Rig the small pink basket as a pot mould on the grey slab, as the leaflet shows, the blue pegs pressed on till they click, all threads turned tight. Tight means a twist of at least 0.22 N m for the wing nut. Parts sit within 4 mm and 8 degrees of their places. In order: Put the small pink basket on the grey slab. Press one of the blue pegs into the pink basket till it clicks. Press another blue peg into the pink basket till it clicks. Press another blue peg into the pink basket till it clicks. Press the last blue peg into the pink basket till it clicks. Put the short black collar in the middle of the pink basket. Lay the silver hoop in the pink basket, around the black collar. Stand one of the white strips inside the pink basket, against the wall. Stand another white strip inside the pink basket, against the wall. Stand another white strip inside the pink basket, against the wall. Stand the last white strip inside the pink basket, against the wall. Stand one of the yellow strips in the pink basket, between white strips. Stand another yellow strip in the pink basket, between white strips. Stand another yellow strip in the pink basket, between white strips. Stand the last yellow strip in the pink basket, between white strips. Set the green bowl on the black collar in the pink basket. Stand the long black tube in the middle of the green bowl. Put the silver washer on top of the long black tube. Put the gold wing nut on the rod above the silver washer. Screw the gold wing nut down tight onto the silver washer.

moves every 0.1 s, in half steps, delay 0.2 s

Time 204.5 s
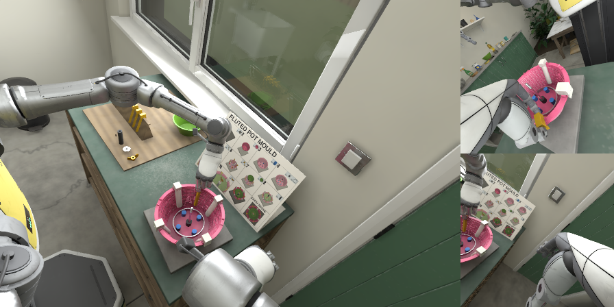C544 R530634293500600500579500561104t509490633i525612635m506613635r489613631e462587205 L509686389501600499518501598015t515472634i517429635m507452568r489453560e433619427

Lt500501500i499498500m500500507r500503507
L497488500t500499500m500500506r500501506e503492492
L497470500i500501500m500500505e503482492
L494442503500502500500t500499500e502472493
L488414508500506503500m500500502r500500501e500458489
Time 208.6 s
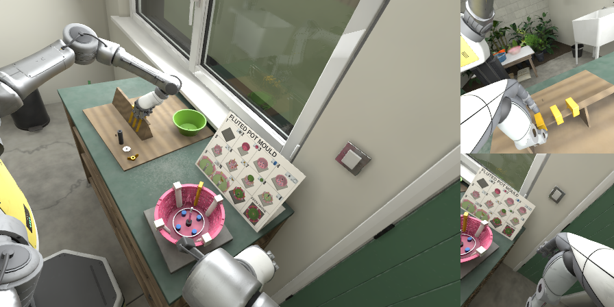C544 R530634293500600500579500561104t509490633i525612635m506613635r489613631e462587205 L434689481483597519575500566020t514475634i516424636m507453580r489456571e388609463

Lt500498500i500503500
Lt501495500i500506500
Li500506500
Lt501496500i500506500
Lt500496500i500506500
Lt501493498i501509497
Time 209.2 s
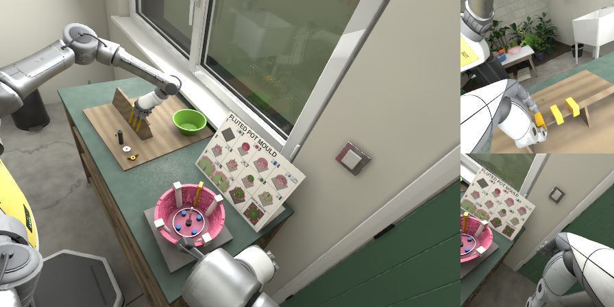C544 R530634293500600500579500561104t509490633i525612635m506613635r489613631e462587205 L434689481483597520575500566014t515471634i517429636m507453580r489456571e388609463

Lt502479493i504522492m500500497r500500498
Lt504466486i506533485r500500497
Lt504463484i506534483m500500496r500500497
Lt504463484i506535483m500500497r500500497
Lt504464485m500500497r500500497
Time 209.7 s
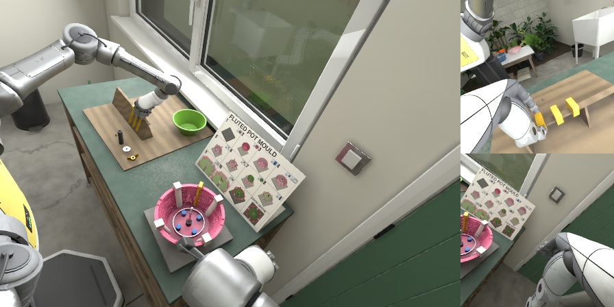C544 R530634293500600500579500561104t509490633i525612635m506613635r489613631e462587205 L434689481483597520575500566010t515469634i518432635m507453578r489456569e388609463

Lt504464485m500500497r500500497
Lt504464484m500500497r500499497
L497496500t504463484m500500497r500499497
L497480500t504464484m500500497r500499497
L497456500t504464484m500500497e500476494
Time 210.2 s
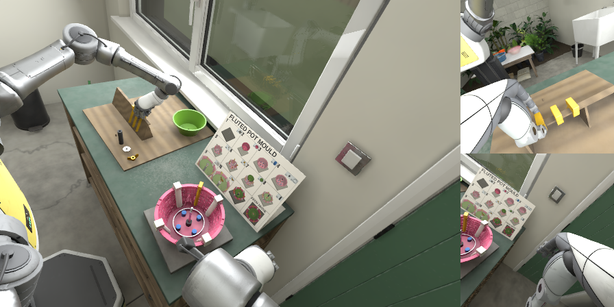C544 R530634293500600500579500561104t509490633i525612635m506613635r489613631e462587205 L434689481483597520575500566010t515468634i516432635m507452573r489456564e388609463

L500426494500488500500t504464484m500500497r500499498e497464491
L505408482500474500500t504464485m500499498e499460490
L518428450500460500500t504464485r500499499e505466487
L529462417500450500500t504464485e510474488
L537480399500446500500t504464484e509478489
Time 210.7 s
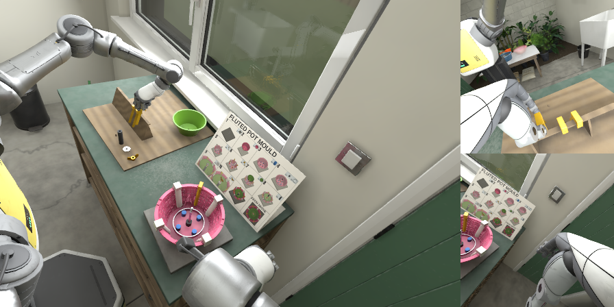C544 R530634293500600500579500561104t509490633i525612635m506613635r489613631e462587205 L435674479482597518569500572010t516468634i516432635m507452569r489454561e386601461

L538482392497444500500t504464484r500499500e505478490
L539482389496442498500t504464484e500478492
L539482389499442499500t504464484
L537482388499444499500t504464485e484502507
L537482388497444497500t504464485e475526521
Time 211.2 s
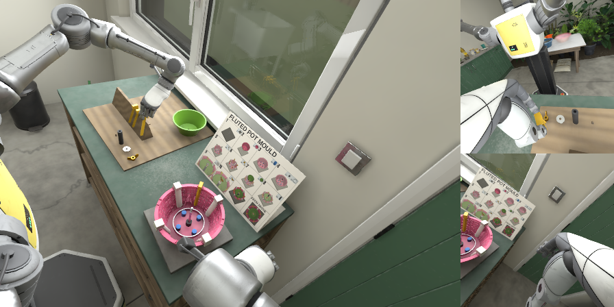C544 R530634293500600500579500561104t509490633i525612635m506613635r489613631e462587205 L445667453475596508526499597010t516468634i516432635m507452568r489453560e387593458

L537484391497444497500t504464485e477520516
L537484391497442497500t504464484e484510509
L537482388497442497500t504464484
L539480387496444496500t503464484
L539480386496444496500t503464485e508452476
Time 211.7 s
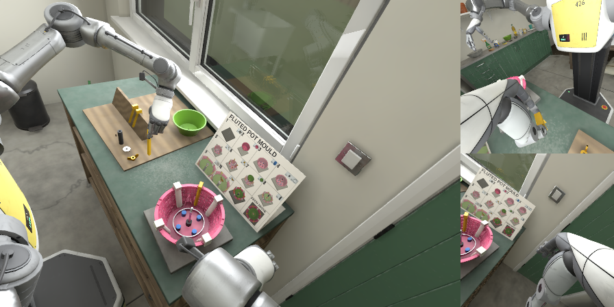C544 R530634293500600500579500561104t509490633i525612635m506613635r489613631e462587205 L456663422474596496474498597010t516468634i516432635m507452568r489453560e382594460

L537482388497444497500t503464485e517434462
L536484389499444496500t503464484e526416446
L534484388499444496500t503464484e536392413
L533486389497444497500t503464484e546366368
L530494398499444499500t503464485
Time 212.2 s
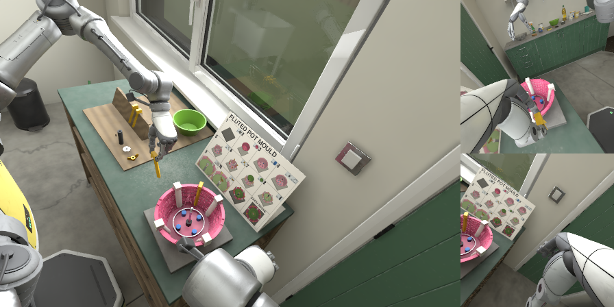C544 R530634293500600500579500561104t509490633i525612635m506613635r489613631e462587205 L467658391480597483429498571010t516468634i516432635m507452568r489453560e386578451

L521528423500444497500t503464485
L510562455502448496500t503464484
L503576486502466496500t503464484e577482331
L500578503t503464484e570522409
L497570506501496499500t503464484e559534455
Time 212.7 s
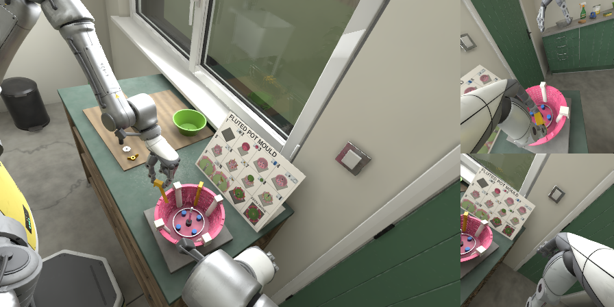C544 R530634292500600500579500561104t509490633i525612635m506613635r489613631e462587205 L475663367491596475404499527010t516468634i516432635m507452568r489453560e402547403

L496556504t503464485e546532473
L496534498t503464485e532522481
L496518496t503464484e520514489
L496508498t503464484e511508495
Lt503464484e506506497
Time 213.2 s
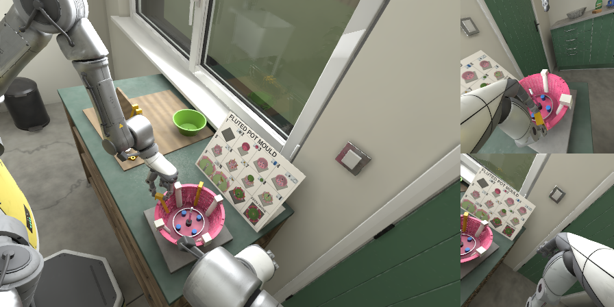C544 R530634293500600500579500561104t509490633i525612635m506613635r489613631e462587205 L476679368494597475402499521010t515468634i516432635m507452568r489453560e415553390

Lt503464484
Lt503464484
L497498500499500499500t503464485
L496506501495502494500t503464485
L494514505492502491500t503464484
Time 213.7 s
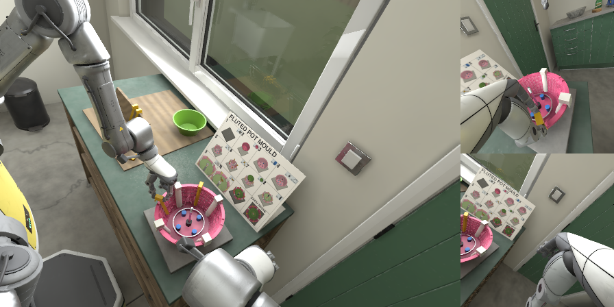C544 R530634293500600500579500561104t509490633i525612635m506613635r489613631e462587205 L475681368494597475402499521010t516468634i516432635m507452568r489453560e417554389

L496518507493502493500t503464484
L500516503t503464484
L501514499t503464485
L500510497t503464485
L497506500t503464484
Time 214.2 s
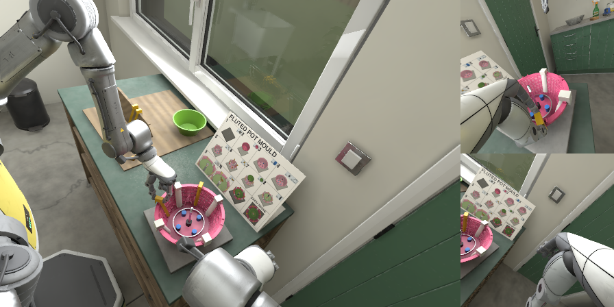C544 R530634293500600500579500561104t509490633i525612635m506613635r489613631e462587205 L476684368498596471403505523010t516468634i516432635m507452568r489453560e419558394

Lt503464484
L496500501t502464485
Lt502464485
Lt501472490i505528489
Lt500490497i501510497
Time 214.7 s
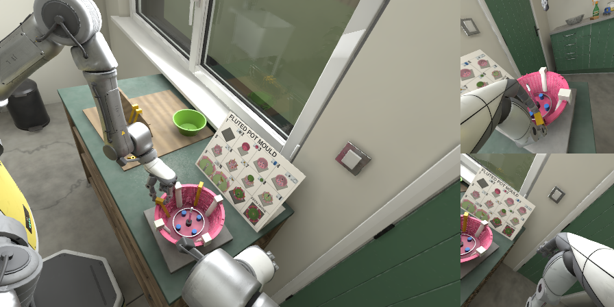C544 R530634293500600500579500561104t509490633i525612635m506613635r489613631e462587205 L476686368498596471403505523010t516468634i516432635m507452568r489453560e421559394

Lt500501500i499500500
Li499500500
Li500499500
Lt500500499
Lt500502499i500498499
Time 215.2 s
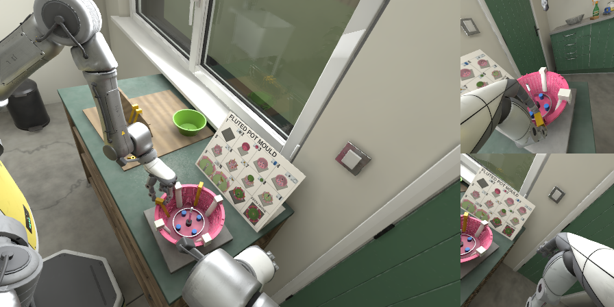C544 R530634293500600500579500561104t509490633i525612635m506613635r489613631e462587205 L476686368498596471403505523014t515470634i516430636m507451568r489453560e421559394

Lt499505500i500495500m500501503r500501503
Li500494500m500502505r500501506
Lt500502501i500497500m499502508r500501506
L497494500m499501507r500501506
L497476500m499499506r500502504
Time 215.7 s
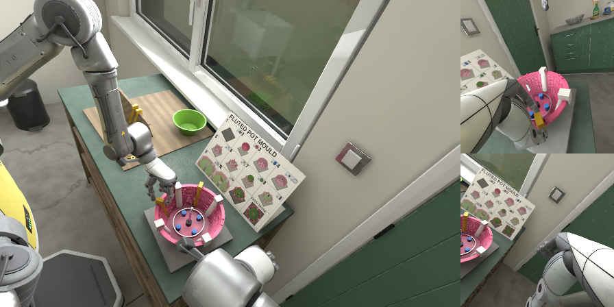C544 R530634293500600500579500561104t509490633i525612635m506613635r489613631e462587205 L476686368498596471403505523019t515474634i516425635m507453571r489454563e421559394

L496454501500502500500t500499500m500500502r500502504
L494428508499516501500m500499502
L491414520496530501500
L483442543494536503500m500499502
L478482564496536501500e414630744
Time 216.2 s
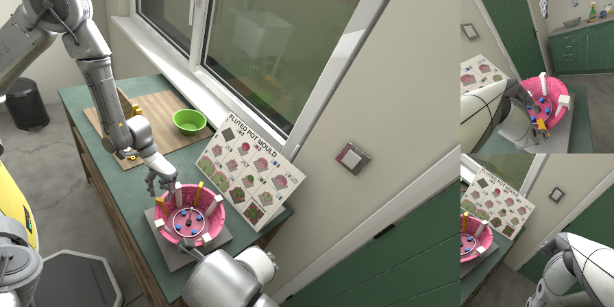C544 R530634292500600500579500561104t509490633i525612635m506613635r489613631e462587205 L475677368496596471404505527019t514474634i516424635m507454578r489457571e413554400

L478500579496536501500t500501500m500500501e419676720
L470506594497542503500e423688669
L457508606494552505500e436676618
L452508615494560505500e457642574
L452510615496562507500i500499500e483600538
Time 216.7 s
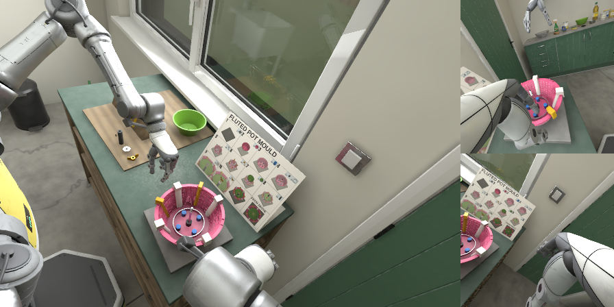C544 R530634293500600500579500561104t509490633i525612635m506613635r489613631e462587205 L470671385484595472419504559020t514475634i516424635m507453580r489457571e390585453

L453512616495560510500e502570517
L454512615495560510500e518550505
L454512615498562510500e527536497
L454512615501560510500e534530492
L453512613503560509500e533524491
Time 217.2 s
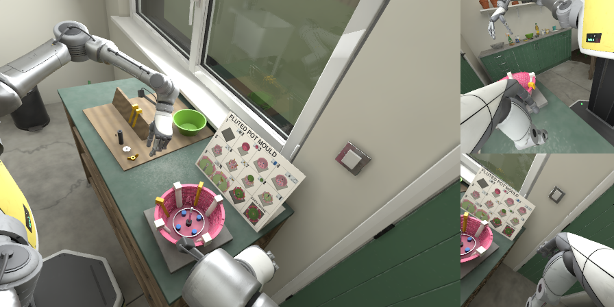C544 R530634293500600500579500561104t509490633i525612635m506613635r489613631e462587205 L456673417467593483462503592021t514475634i517423635m507453580r489457571e383609465

L452512612503560509500t500501500e533524491
L452512612503562509500e531520490
L452512612505562509500e529498487
L452512612505560509500e530474482
L453510608507558507500e529460481
